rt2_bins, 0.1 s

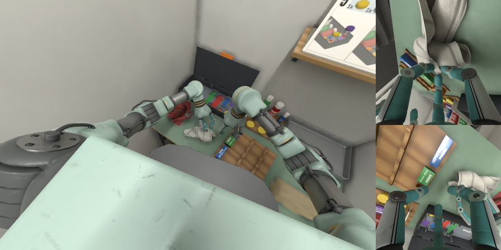R 451 -48 934, 0 0 -100, 27 96 0, 45, tips 0 -30 147, 26 15 146, -26 15 146. L 474 57 848, -32 -48 -82, 47 66 -58, 17, tips 0 15 147, 15 -9 146, -14 -8 147. Base. Head 22 60. Camera 89 25 1526, 46 19 -87, 38 -93 0

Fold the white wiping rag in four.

0 128 128 128 128 128 128 175 128 128 128 128 128 128 128 128 128 128 128 128 128 128 128 240 128 127 128 127 128 128 129 128 128 128 128 128 128 128
